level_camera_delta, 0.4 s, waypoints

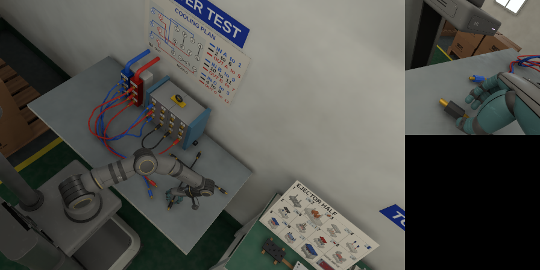R 122 1361 450, -16 96 -22, -92 -7 37, 24, tips 12 21 105, 18 57 105, 3 57 105. Base. Camera 1392, 17 84 51, 98 -19 0

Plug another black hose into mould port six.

R499516499500501500499t500499500i500500500m500500500
